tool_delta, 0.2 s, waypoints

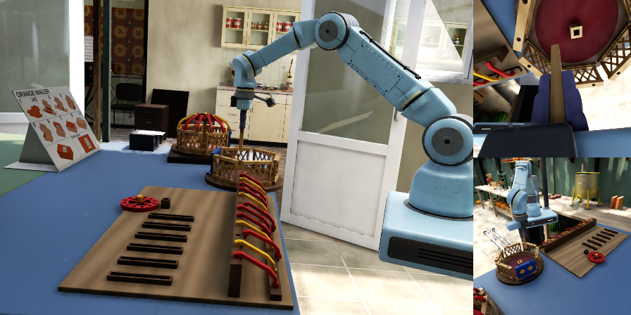R 33 186 1376, 0 100 -1, 15 1 99, 11. Base. Camera 393, 2 21 98, 100 -7 0

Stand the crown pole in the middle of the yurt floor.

R489537530500500505489 B500500500
